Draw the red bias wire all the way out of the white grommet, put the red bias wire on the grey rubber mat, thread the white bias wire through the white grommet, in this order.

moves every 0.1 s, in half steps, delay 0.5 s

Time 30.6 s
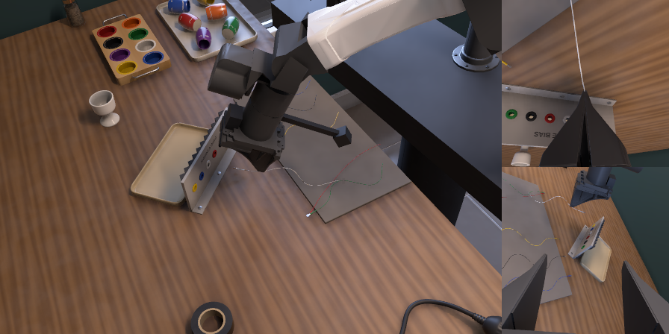C548 R508636482472535411420440502075 L486671402456590505499505400000

L497518502492510495500
L493522504487518494500
L489528505482526495500
L484534505475536494500
L482538509472544494500
L481540512470548493500
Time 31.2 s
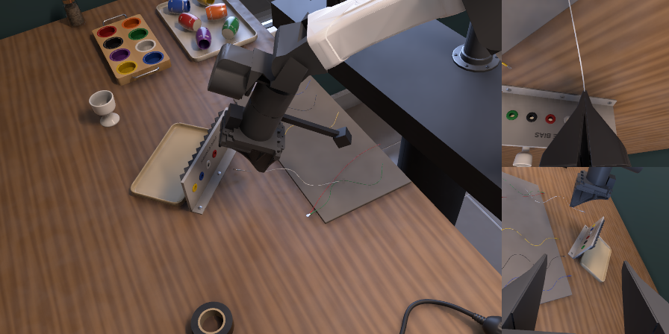C548 R508636482472535411420440502075 L486672401456590505498504400000

L480536510469548491500
L479530508471542492500
L478524507475536494500
L482520505
L483518503487516494500
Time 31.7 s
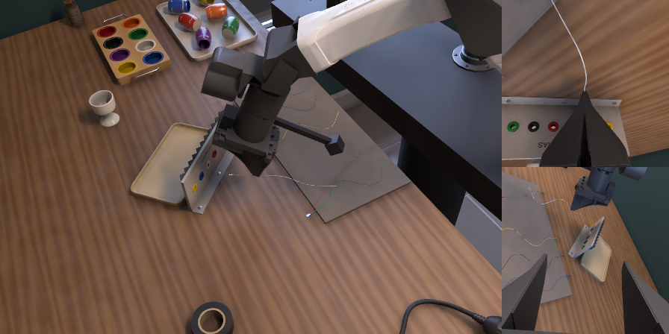C548 R508636482472535411420440502075 L482676403458591503480494402000

L485516502
L489514502
hold
hold
hold
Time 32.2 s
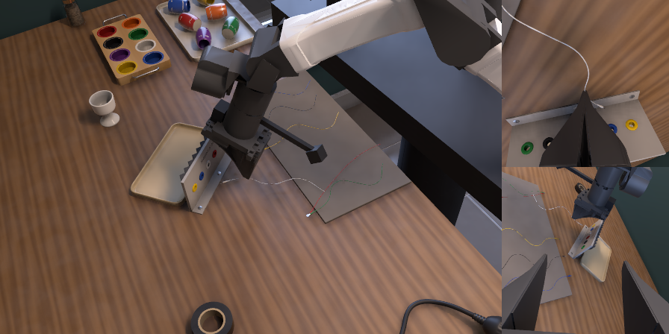C548 R508636482472535411420440502075 L478678405459591500462483409000

hold
hold
L502514503
hold
hold
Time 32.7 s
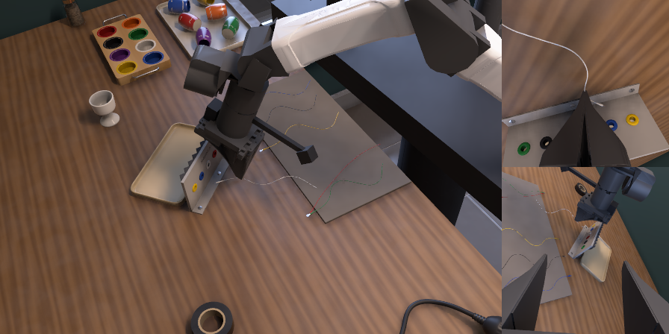C548 R508636482472535411420440502075 L476678405459591500461482410000

hold
hold
hold
L499504498498504501500
L495494496500510504500
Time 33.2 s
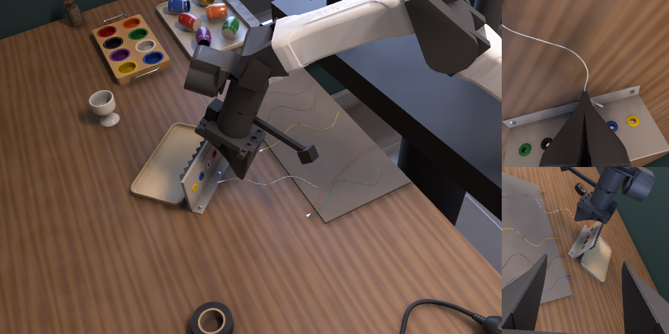C548 R508636482472535411420440502075 L476678405460591500461482410000

L495486496503518508500
L494480499505528511500
L494470502507538515500
L487456501508546521500
L478448499510552527500
